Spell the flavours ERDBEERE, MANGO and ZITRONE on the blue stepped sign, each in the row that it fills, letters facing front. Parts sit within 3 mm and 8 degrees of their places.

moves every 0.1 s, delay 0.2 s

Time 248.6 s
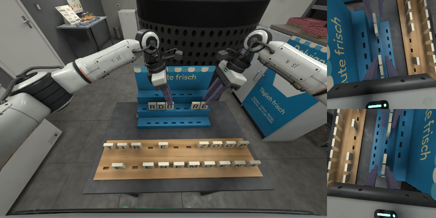C548 R551591343469595500498499600028e612546282 L508591343531595501502500400028e426543302 E500548

R505512446 L484510453
R505513446e525498462 L484512452
R505514447e523495461 L483513452
R505514447e520495460 L483513453
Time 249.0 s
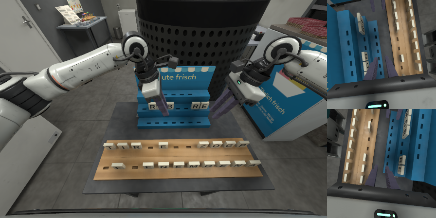C548 R553592321469595501499498600028e624546268 L502590324531595502502501400028e413545298 E500548

R505514446e517492459 L484513453
R505516448 L484513453
R505521451 L483514453
R504528462 L484516455
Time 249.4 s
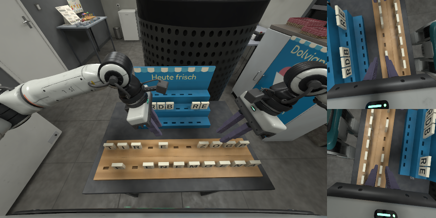C548 R555597298469595501499499600028e633543250 L495595304531595502502501400028e402549292 E500548

R502535479 L486523458
R501534492 L490529470
R500527498499500500500 L495534485
R500516500 L498532495
